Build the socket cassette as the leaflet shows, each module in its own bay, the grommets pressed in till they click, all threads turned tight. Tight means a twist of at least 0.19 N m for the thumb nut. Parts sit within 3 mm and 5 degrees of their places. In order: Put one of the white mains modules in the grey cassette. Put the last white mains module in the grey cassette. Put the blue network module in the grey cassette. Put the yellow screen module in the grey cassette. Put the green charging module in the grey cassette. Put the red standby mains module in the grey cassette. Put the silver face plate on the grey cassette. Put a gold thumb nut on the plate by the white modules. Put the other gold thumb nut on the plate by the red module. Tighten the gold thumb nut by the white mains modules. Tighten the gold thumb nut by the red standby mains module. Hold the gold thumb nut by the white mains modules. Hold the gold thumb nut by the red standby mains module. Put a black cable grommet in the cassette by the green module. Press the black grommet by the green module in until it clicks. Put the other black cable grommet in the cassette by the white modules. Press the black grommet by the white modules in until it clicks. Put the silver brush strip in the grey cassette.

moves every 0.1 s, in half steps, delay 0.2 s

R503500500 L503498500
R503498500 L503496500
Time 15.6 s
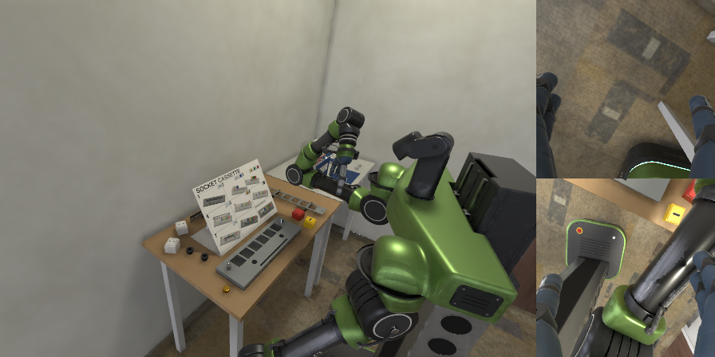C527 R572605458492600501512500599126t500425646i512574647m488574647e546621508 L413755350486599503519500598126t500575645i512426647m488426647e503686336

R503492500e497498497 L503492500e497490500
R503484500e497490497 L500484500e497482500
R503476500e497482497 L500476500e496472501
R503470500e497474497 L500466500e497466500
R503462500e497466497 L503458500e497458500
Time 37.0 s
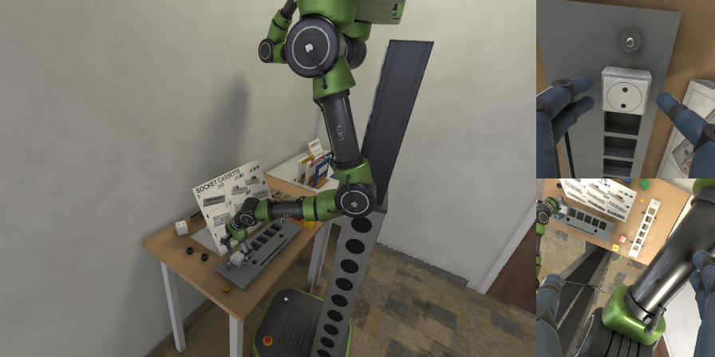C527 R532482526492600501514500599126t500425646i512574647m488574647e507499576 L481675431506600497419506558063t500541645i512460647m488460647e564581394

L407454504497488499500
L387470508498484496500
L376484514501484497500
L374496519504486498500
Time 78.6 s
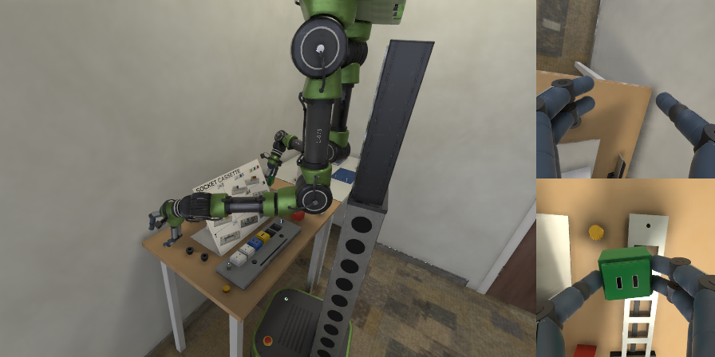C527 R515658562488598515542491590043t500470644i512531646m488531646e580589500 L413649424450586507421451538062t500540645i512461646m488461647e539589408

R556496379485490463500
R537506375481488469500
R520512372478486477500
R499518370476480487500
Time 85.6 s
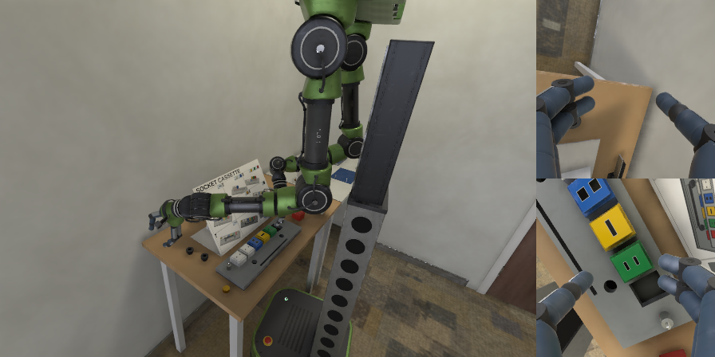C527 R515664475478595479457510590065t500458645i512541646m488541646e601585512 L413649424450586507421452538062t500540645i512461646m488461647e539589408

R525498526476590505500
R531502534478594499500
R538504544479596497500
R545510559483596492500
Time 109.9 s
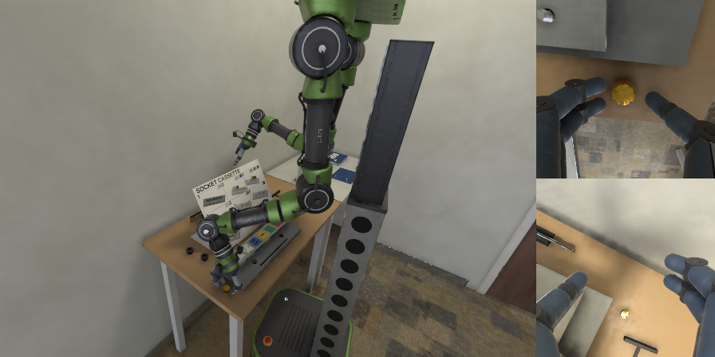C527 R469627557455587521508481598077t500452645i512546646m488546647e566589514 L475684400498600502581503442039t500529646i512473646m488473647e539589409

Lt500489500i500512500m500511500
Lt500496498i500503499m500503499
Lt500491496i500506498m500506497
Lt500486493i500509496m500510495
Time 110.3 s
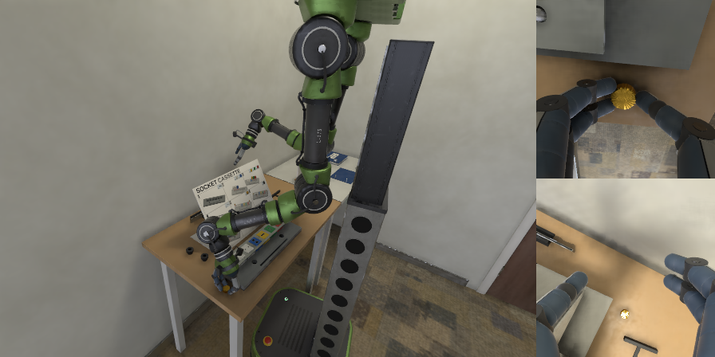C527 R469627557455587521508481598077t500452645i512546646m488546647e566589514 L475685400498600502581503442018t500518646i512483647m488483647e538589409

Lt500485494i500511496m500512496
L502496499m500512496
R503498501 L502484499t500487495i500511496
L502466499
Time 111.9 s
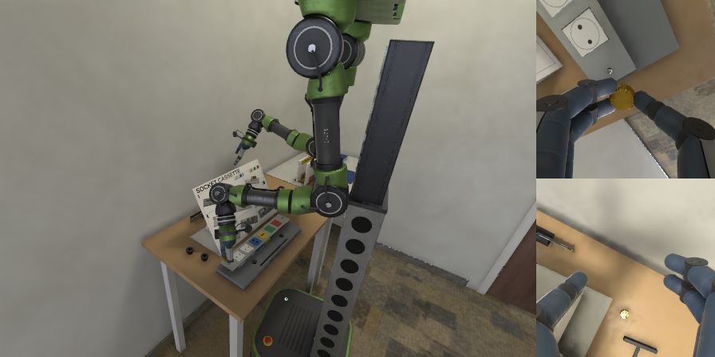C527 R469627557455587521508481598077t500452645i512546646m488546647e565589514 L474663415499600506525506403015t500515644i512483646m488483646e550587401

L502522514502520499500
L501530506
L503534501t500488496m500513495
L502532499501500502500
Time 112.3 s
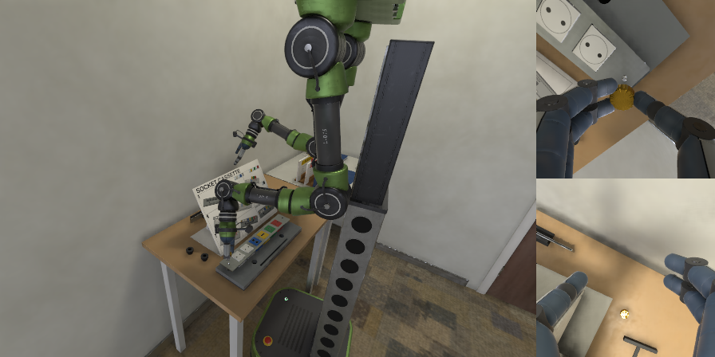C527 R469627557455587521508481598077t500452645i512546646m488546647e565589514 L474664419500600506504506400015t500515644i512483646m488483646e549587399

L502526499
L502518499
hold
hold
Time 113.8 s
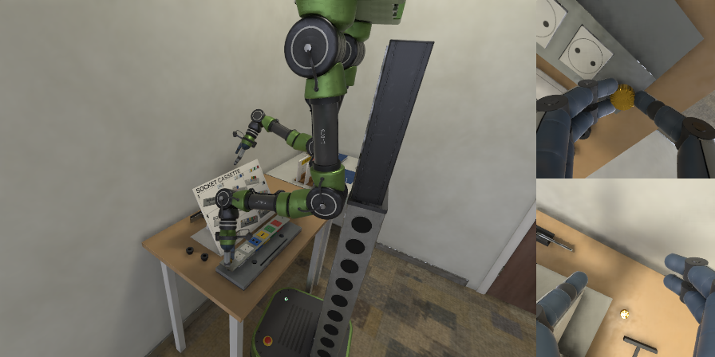C527 R469627557455587521508481598077t500452645i512546646m488546647e565589514 L474672420501600506503506400015t500516645i512484646m488484646e547587399

hold
L502498499
hold
hold
hold
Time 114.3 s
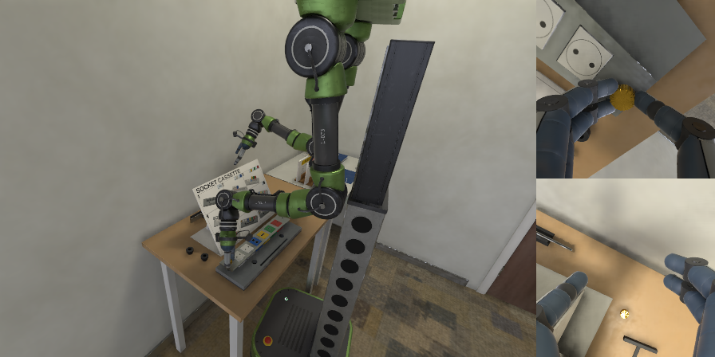C527 R469627557455587521508481598077t500452645i512546646m488546647e565589514 L474673420500600506503506400015t500516644i512484646m488484646e547587400

hold
hold
R511508508496508497500t500509500i500491500m500492499
R520522519490516493500t500513500i500487500m500488499
R536546539480534490500t500512500m500488500
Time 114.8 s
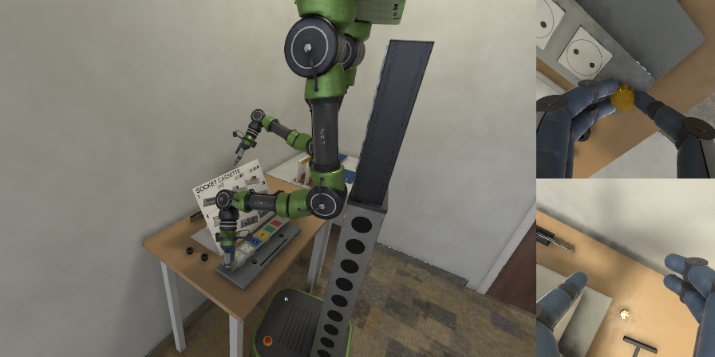C527 R469627557455587521508481598077t500452645i512546646m488546647e565589514 L474673420501600506503506400015t500516645i512484646m488484646e547587399

R549568552472546487500t500512500i500488500m500488500
R558588559466558485500t500502500i500499500m500499500
R564602556466562485500t500505499i500496500m500496500
R563610541471560485500t500504500i500496500m500495500
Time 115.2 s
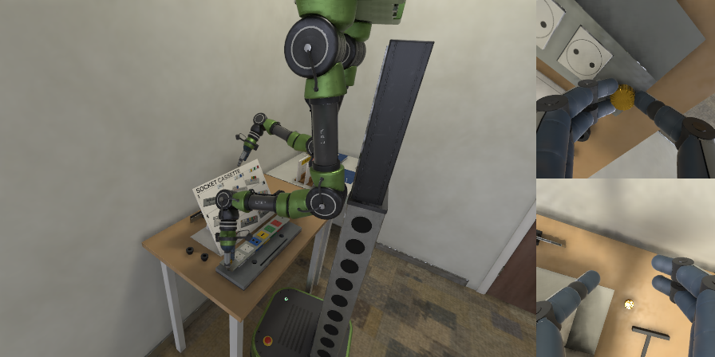C527 R476638565466593517531494595047t500468645i512532646m488532646e566589516 L474673420501600506503506400015t500516645i512484646m488484646e547587399

R563616521476554482500t500504500i500497500m500497500
R564614495481538478500i500498500m500498500
R566610471486524474500t500502500i500498500m500499500
R564598453488506470500t500505499i500496499m500496499
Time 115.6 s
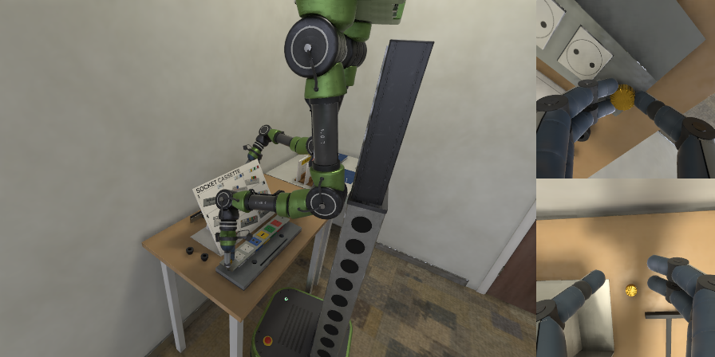C527 R486655570479597511557504582041t500471645i512529646m488530646e566589516 L474673420501600506503506400015t500516645i512484646m488484646e547587399

R561586445490496469500t500501500i500499500m500499500
R545566455493490475500t500499500m500499500
R531548468496492482500
R517526483
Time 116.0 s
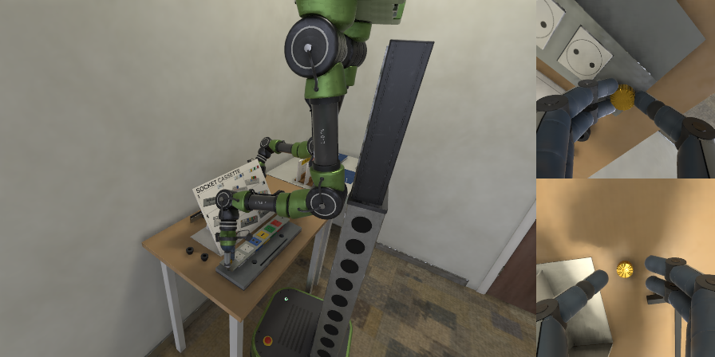C527 R496672563496600504561499579037t500474645i512527646m488528646e567589516 L474673420501600506503506400015t500516645i512484646m488484646e547587399

R507512492
hold
hold
hold
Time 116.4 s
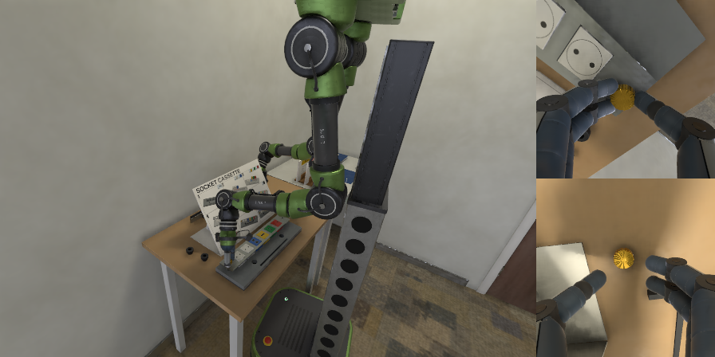C527 R499677560502600503559497581039t500472645i512528646m488528646e566589516 L474673420501600506503506400015t500516645i512484646m488484646e547587399

R497506499
R496516500498498501500
R493530499
R492538502
R496538500
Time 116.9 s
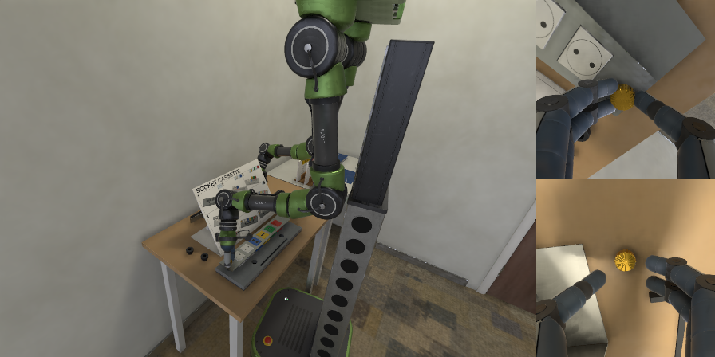C527 R499678560502600502559497581039t500472645i512528646m488528646e566589517 L474673420501600506503506400015t500516645i512484646m488484646e547587399

R500530500t500503500i500496500m500497500
R502516499t500511500i500489500m500489500
Ri500489500
Rt500511500i500489500m500489500
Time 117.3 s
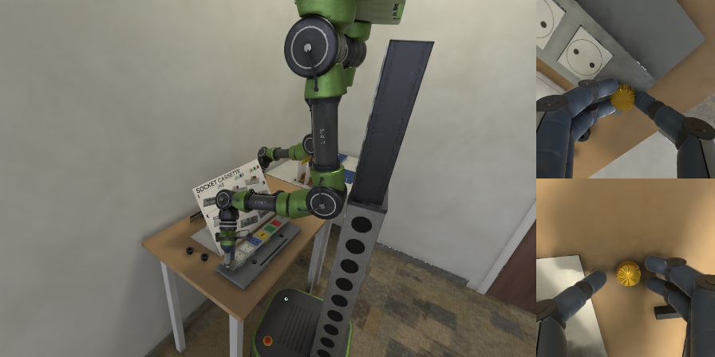C527 R498685560502600502558498581036t500473645i512526646m488527646e562589520 L474673420501600506503506400015t500516645i512484646m488484646e547587399

Rt500501500i500498500m500499500
Rt500506498i500496499m500496499
Rt500510496i500493497m500492497
Rt500513494i500491496m500489496
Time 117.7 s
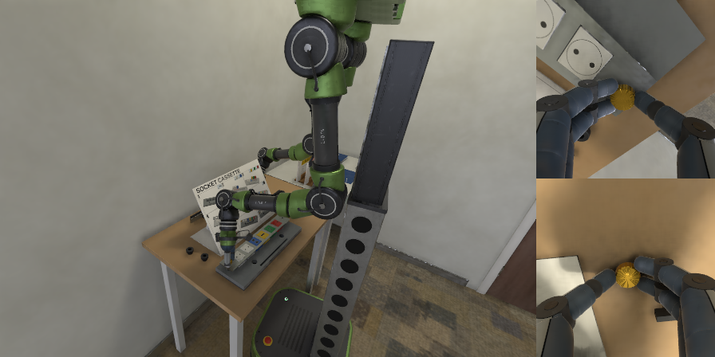C527 R498685560501600502558498581019t500482645i512517647m488518647e562588520 L474673420501600506503506400015t500516645i512484646m488484646e547587399

R502496499t500512495i500490496m500488496
R502484499i500490497 Lt500488496i500511496
R509470500498496501500
R528456503496486500500
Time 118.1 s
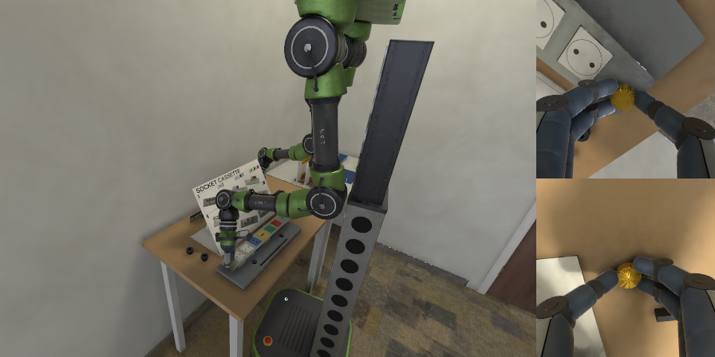C527 R498685560501600502558498581015t500485644i512516646m488518646e562588520 L474673420501600506503506400015t500516645i512484646m488484646e547587399

R553450504494474501500
R583458499497458504500
R609472489503442507500t500512495i500489496m500487495
R625486470510430511500
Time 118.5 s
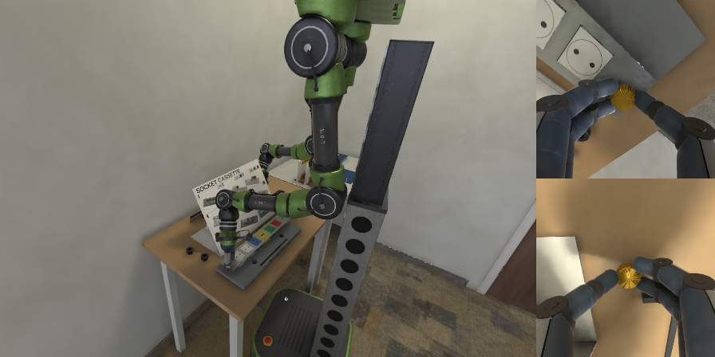C527 R503678560501600500550500586014t500485644i512516646m488517646e565589518 L474673420501600506503506400015t500516645i512484646m488484646e547587399

R628492452515424513500
R619496429515422508500
R604498412513424500500
R581500394511430486500
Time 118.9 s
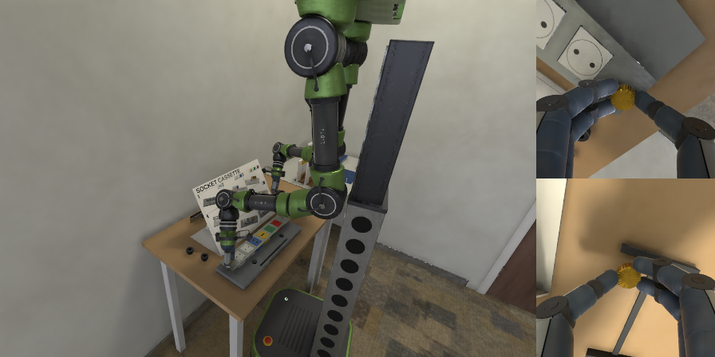C527 R523675555493600504513497599014t500485644i512515646m488517646e575590507 L474673420501600506503506400015t500516645i512484646m488484646e547587399

R555500382509440476500
R527492373507454472500
R506484367507466477500
R492474365503474488500
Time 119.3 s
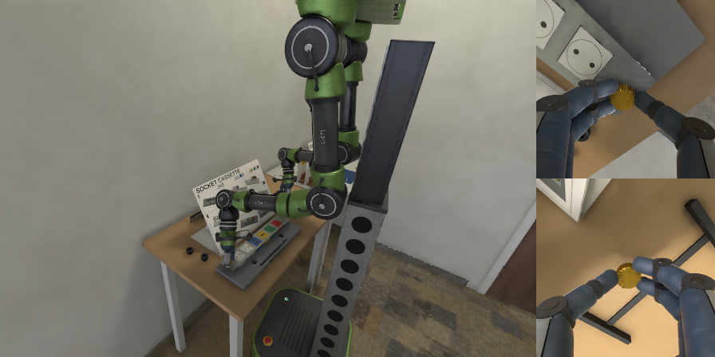C527 R536675537498600509473491596014t500485644i512515646m488517646e588587493 L474673420501600506503506400015t500516645i512484646m488484646e547587399

R484466366497478499500
R477462370491480509500
R476462377488480512500
R478474396489482510500
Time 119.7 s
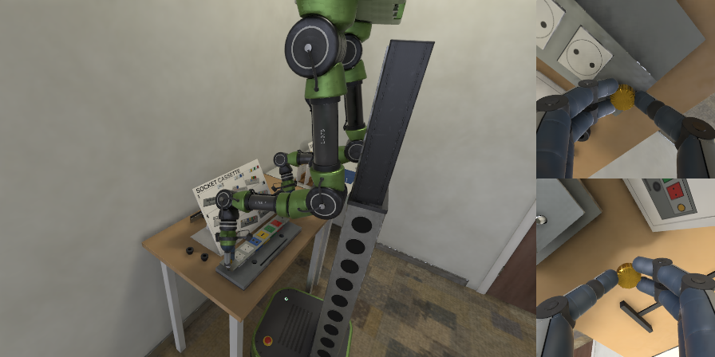C527 R535671515503599511457491590014t500485644i512515646m488517646e601585498 L474673420501600506503506400015t500516645i512484646m488484646e547587399

R481488421489486505500
R486508451
R491520476
R496524491
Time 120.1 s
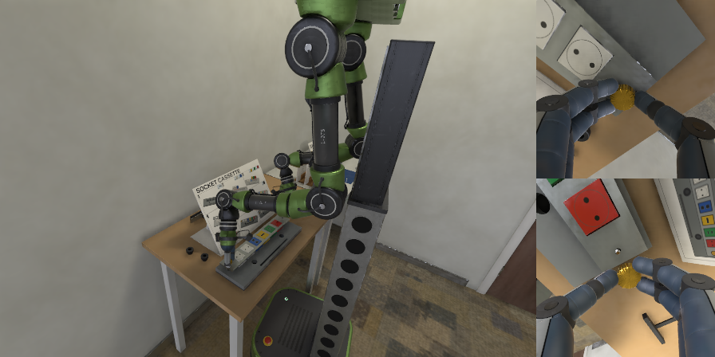C527 R531667498498600507448493585014t500485644i512515646m488517646e606584508 L474673420500600506503506400015t500516645i512484646m488484646e547587399

R498520496498500501500
hold
hold
Rt500511496
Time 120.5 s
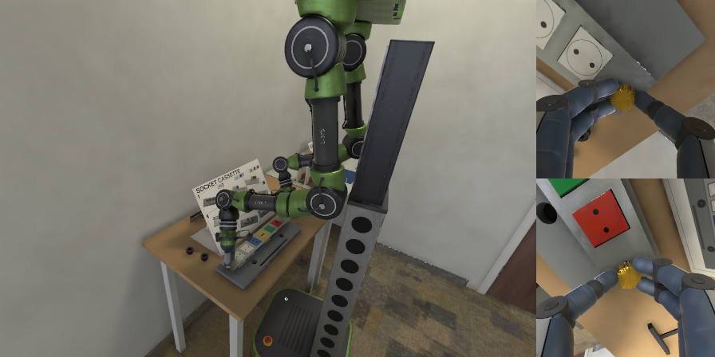C527 R530671496497600505448495585014t500485644i512515646m488517646e603585509 L474673420501600506503506400015t500516645i512484646m488484646e547587399

hold
hold
hold
R498502496
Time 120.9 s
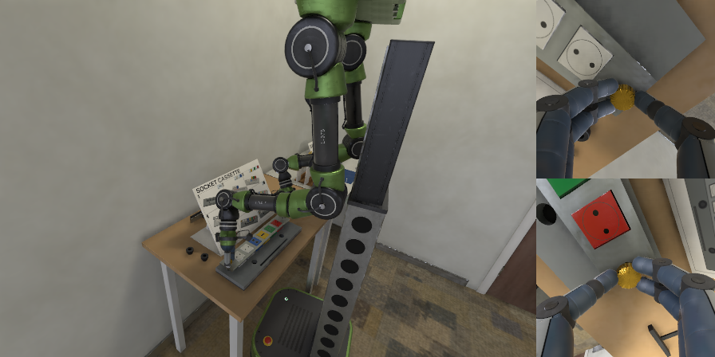C527 R530671496497600505448495585014t500484644i512515646m488517646e603585509 L474673420501600506503506400015t500516645i512484646m488484646e547587399

R497504495501500502500
hold
R499504498
R500506500
R500508500
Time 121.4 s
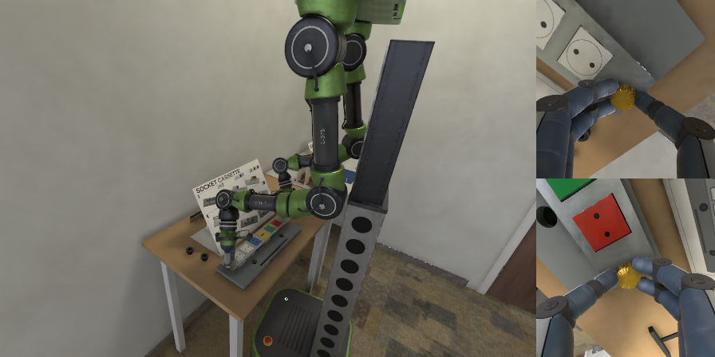C527 R529671496497600505448494585014t500484644i512515646m488517646e603585510 L474673420501600506503506400015t500516645i512484646m488484646e547587399

R502510499
R502510499
hold
R502498499
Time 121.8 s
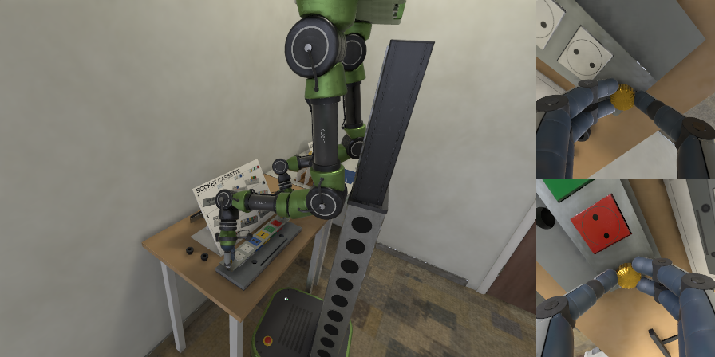C527 R529673496497600505448494585014t500484644i512515646m488517646e602585510 L474673420501600506503506400015t500516645i512484646m488484646e547587399

hold
hold
R502500499
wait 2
R502498499497544499500 L500498500496546502500
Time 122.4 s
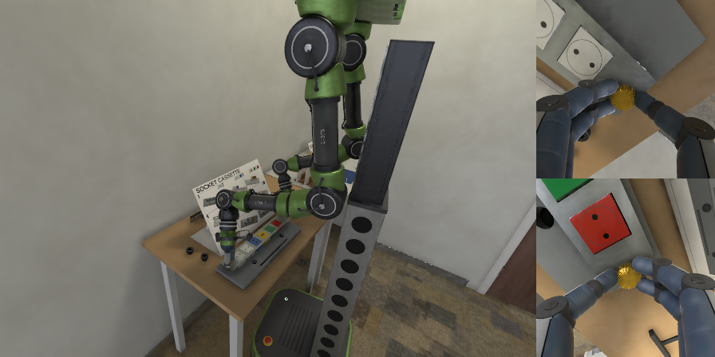C527 R529673496497600505448494585014t500484644i512515646m488517646e602585510 L474673420501600506503506400015t500516645i512484646m488484646e547587399

R500498500494590496500t500514495i500488495m500485494 L498496501495592503500
R500498500495624498500 L498496501495628504500t500489496m500511497
R500498500497634499500t500515494 L498496501497638504500
R503498501498636501500i500488495 L501496502499640503500i500510496m500510497
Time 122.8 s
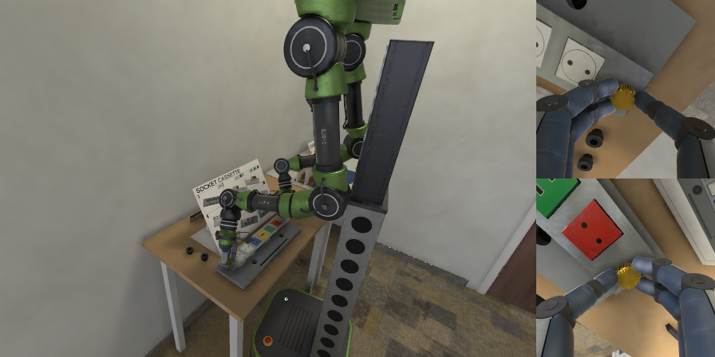C527 R529673496499600504475496597014t500484644i512515646m488517646e604584509 L474673420502600504473504404015t500516645i512484646m488484646e549587398

R503498501498636501500 L501498502501628502500t500492497i500507497m500508497
R503498501498622501500 L500498500501564502500t500497499i500502499m500503499
R503498501501606502500 L502498499501490502500t500501500i500499500m500499500
R504498500501588502500t500513495i500490496m500487495 L502498499499436503500t500502500i500497500m500498500
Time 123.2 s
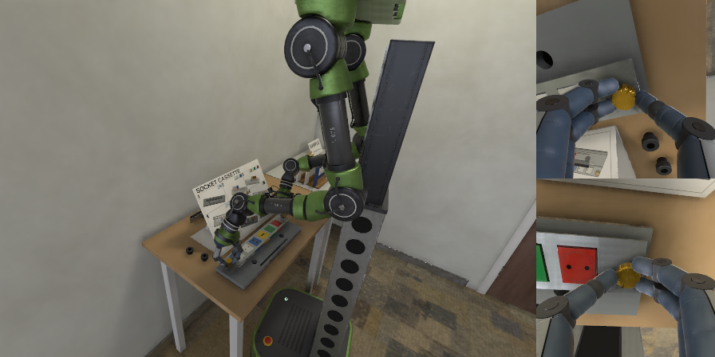C527 R529673496503600503551496586014t500484644i512515646m488516646e613581508 L474673420504600501413504451015t500517645i512485645m488484646e558583393

R504498498501542502500t500506498i500496498m500495498 L502498499501414502500t500503500i500496500m500497500
R505498497499486503500t500500499i500501500m500501500 L501498497500410500500m500497500
R505498496498440501500t500498500i500502500m500502500 L501498497500410500500i500498500
R505498496500410500500t500498500i500503500m500503500 L503500496499402498500t500502500
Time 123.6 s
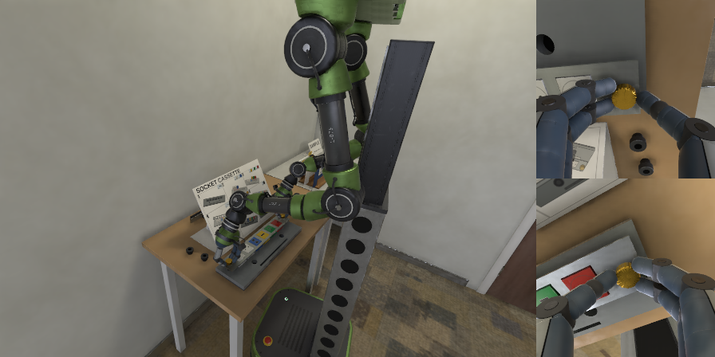C527 R529673496503600502580496559016t500483645i512515646m488517646e618578514 L474673420502600503438503422022t500520645i512481646m488481647e554584394

R502498495500386500500m500503500 L504500498500384500500i500499501m500499500
R501498497498370501500m500502500 L504500500499368498500t500496500i500503501m500505500
R502500499497362499500i500501500 L503498501499358498500
R500500500497358499500 L501498502499408498500i500504500
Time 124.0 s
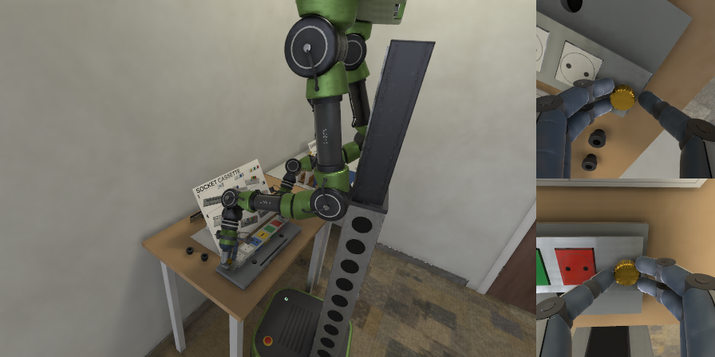C527 R530673496501600504532496595021t500480645i512519646m488520646e613581508 L474673420499600504498504400024t500521645i512480646m488480647e547587398

R500500500499358498500 L498500501499498498500t500498499i500502499m500503499
R502498499499358498500t500503501i500497501m500497501 L499500498499582498500t500492496i500506498m500507497
R504498500501358497500 L499500498499628498500t500491496m500507497
R503498501501408497500i500497501m500497501 L499498498500642500500t500490496i500506498
